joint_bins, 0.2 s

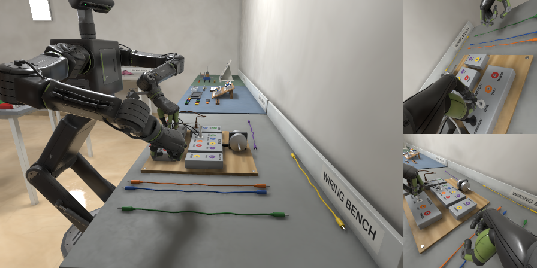R joints 52 80 -64 78 133 -62 -39, 429 -424 96, -22 42 -88, 88 48 0, 15, tips 17 26 106, 17 68 108, 7 44 74, -10 41 66, -21 39 59. L joints 85 1 -103 109 39 -79 85, 381 -130 84, 10 5 -99, -86 51 -6, 0, tips 15 -37 124, 24 -47 125, 6 -55 126, -10 -43 56, -22 -42 51. Torso joints 418. Base. Camera 579 -1104 407, -6 94 -33, 100 7 0

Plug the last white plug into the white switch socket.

128 128 128 128 128 128 128 39 128 128 128 128 128 128 128 128 128 128 128 128 128 128 128 126 128 126 128 124 128 129 0 128 128 128 128 128 128 128 128 128 128 128 128 128 128 128 128 128 128 128
